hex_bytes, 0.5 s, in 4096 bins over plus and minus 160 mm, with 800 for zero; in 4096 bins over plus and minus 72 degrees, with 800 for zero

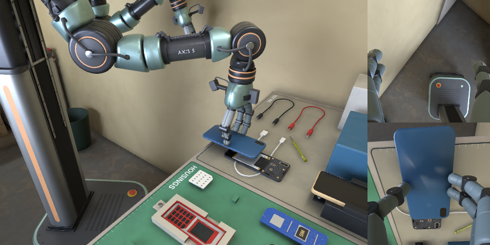R 132 349 530, 0 100 0, 62 0 79, 54, tips 0 -36 145, 12 36 146, -12 36 147. L 43 238 994, 37 93 -2, -6 0 -100, 126, tips 0 75 145, 12 -74 147, -12 -74 147. Base. Camera 398, 0 51 86, 100 0 0

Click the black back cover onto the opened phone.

6CE7E28298027F8807B008008008008008008008008008007FC7FF7FD800800800000800800800800800800800800800800800800
